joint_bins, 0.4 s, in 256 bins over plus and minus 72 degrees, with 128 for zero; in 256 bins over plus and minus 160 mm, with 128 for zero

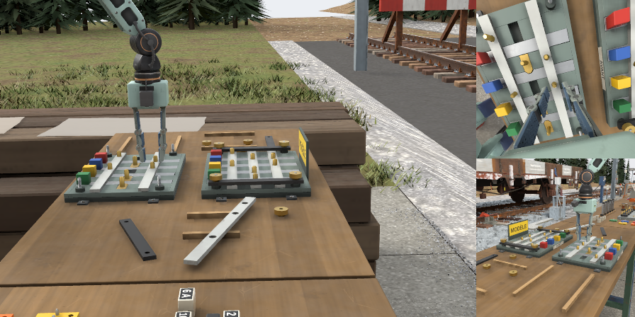R joints -28 42 -3 103 4 35 -67, 475 218 71, 0 1 -100, 100 -1 0, 35. Torso joints 439. Base. Camera 667 -1386 439, 2 97 -24, 100 -2 -2

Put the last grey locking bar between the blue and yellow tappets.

146 126 128 124 127 134 116 77 128 128 128 128
